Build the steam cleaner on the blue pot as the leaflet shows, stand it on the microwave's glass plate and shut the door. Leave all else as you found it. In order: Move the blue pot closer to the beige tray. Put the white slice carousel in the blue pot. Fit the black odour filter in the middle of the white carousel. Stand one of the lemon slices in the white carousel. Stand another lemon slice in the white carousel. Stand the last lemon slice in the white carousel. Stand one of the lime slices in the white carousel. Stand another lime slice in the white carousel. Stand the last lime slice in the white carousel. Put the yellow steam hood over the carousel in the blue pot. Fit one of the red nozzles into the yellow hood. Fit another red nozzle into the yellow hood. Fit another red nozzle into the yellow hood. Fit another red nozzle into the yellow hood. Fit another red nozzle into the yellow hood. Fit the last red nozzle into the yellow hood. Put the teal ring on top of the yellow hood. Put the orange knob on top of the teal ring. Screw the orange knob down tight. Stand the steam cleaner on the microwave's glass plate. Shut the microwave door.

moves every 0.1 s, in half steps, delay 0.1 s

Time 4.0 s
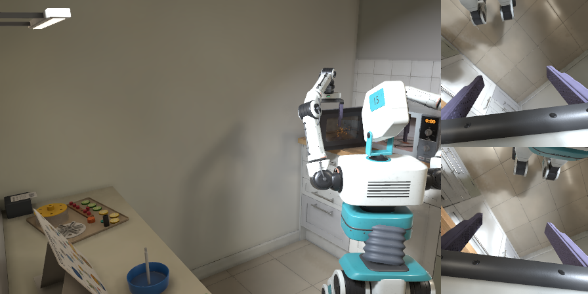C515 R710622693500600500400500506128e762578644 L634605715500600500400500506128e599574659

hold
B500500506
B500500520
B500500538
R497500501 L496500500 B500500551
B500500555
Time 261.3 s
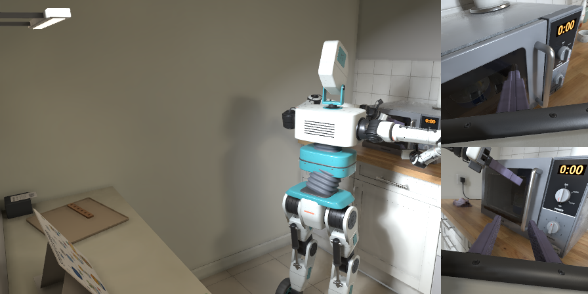C515 R762646750524500597597500476055e740602624 L776626798593537502502500400000e644590821

L457490475500500500540
L442486468500500500540e467492522
L439486466500502500540e465488521
L442486465500502500520e470490517
L448488469e475492513
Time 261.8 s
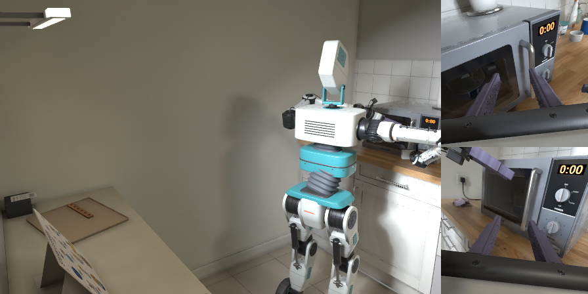C515 R762646750524500597597500476055e740602624 L763623790593537502502500400060e637589826

L459490476e483494508
L478496486e491494503
L493500496e497496501
Le500500500
hold
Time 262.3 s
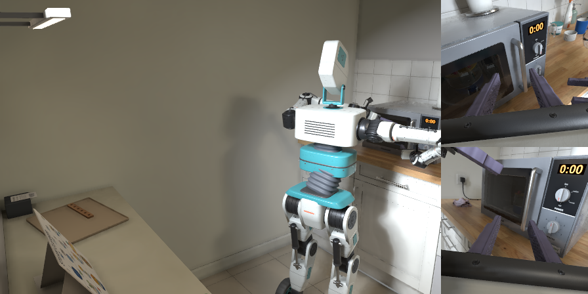C515 R762646750524500597597500476055e740602624 L756621785593537502502500400060e632588828

hold
hold
hold
hold
hold
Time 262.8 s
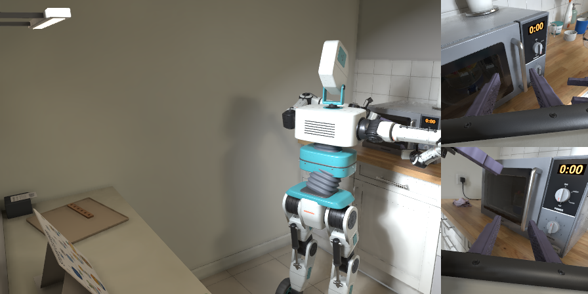C515 R762646750524500597597500476055e740602624 L756621785593537502502500400060e632588828

hold
hold
hold
hold
hold
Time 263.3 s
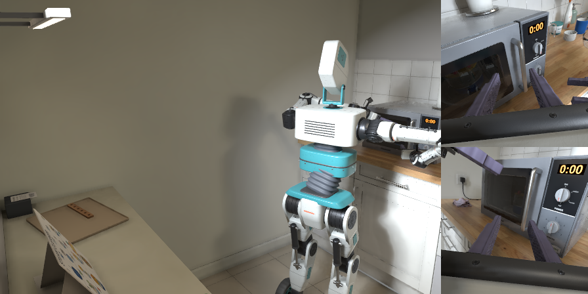C515 R762646750524500597597500476055e740602624 L756621785593537502502500400060e632588828

done
